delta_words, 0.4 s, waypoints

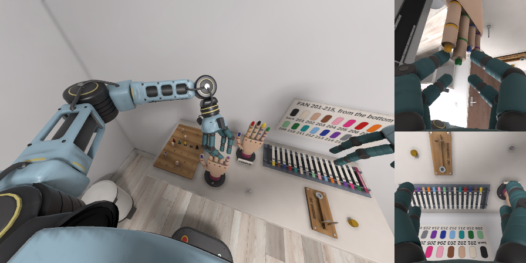R 430 299 159, 0 100 0, -94 0 33, 112, tips 19 -66 131, 19 66 131, -19 66 131, -19 -66 131. L 81 391 252, 28 80 -53, 82 9 56, 25, tips 18 20 131, 19 -21 131, -19 -19 131, -19 19 131. Base. Camera 615, 0 75 66, 100 0 0

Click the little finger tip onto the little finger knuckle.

R right 0 L left 38 up 14 away 31 tipaway 1 cw 11 tipright 1 close 3t500499500i500502500m500500500 B500500500
